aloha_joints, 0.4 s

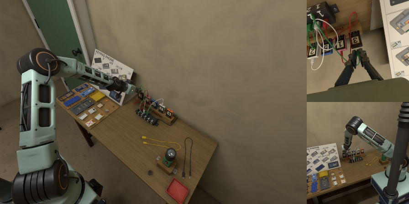R joints -54 52 -39 101 -9 -7 48, 692 212 150, 74 -2 -67, 1 100 -1, 11. Torso joints 419. Base. Camera 111 -299 867, 57 37 -73, 60 -79 7
[-0.945, 0.913, -0.679, 1.762, -0.155, -0.118, 0.845, 0.08, 0.419, 0.000, 0.000, 0.000]

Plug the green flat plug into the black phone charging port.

[-0.940, 0.936, -0.676, 1.757, -0.147, -0.134, 0.848, 0.00, 0.419, 0.000, 0.000, 0.000]
